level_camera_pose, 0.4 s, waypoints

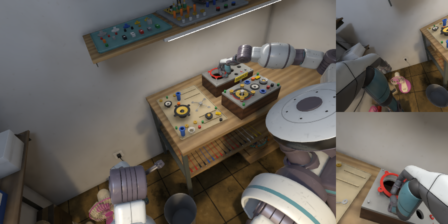R 261 809 1140, -19 98 0, -32 -6 95, 0, tips 23 45 134, 27 69 137, 9 56 78. L -232 651 307, 0 100 0, 69 0 -72, 119, tips 21 14 152, 30 -130 154, 6 -130 154. Base. Camera 944, -11 69 72, 99 16 0
R565702535481598500468494595000t500500500i500500500m500500500 L442663327500600500569500428119t500500500i500500500m500500500 B500500500

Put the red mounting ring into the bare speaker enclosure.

R565704535480598499467495594001t504514493i503485491
